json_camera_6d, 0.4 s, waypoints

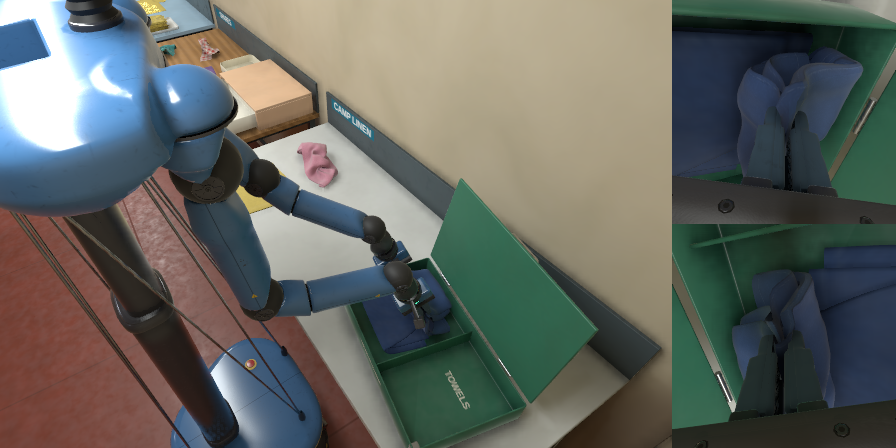R 243 237 1179, 44 50 75, -83 54 13, 9. L 208 161 1259, 50 65 57, 84 -53 -13, 8. Base. Camera 1111, -4 -71 -70
{"right": {"position": [0.243, 0.237, 1.179], "rotation": [0.344, 0.677, -0.651, -0.830, 0.543, 0.126], "gripper": 0.009}, "left": {"position": [0.208, 0.161, 1.259], "rotation": [-0.216, -0.539, 0.814, 0.838, -0.531, -0.129], "gripper": 0.008}, "base": [0.000, 0.000, 0.000]}

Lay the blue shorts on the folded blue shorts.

{"right": {"position": [0.189, 0.269, 1.185], "rotation": [0.338, 0.684, -0.647, -0.890, 0.455, 0.015], "gripper": 0.006}, "left": {"position": [0.154, 0.193, 1.265], "rotation": [-0.240, -0.525, 0.816, 0.897, -0.442, -0.021], "gripper": 0.006}, "base": [0.000, 0.000, 0.000]}
